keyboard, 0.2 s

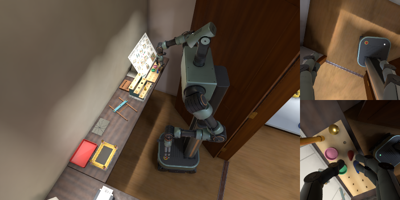R 110 1428 1482, 0 100 0, 68 0 -73, 23, tips 0 -20 145, 12 19 147, -12 19 147. L 145 1439 584, -1 100 -9, 4 9 99, 126, tips 0 75 145, 12 -74 147, -12 -74 147. Base. Camera 1513, 1 81 59, 100 -1 0

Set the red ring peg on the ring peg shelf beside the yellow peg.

R> x1
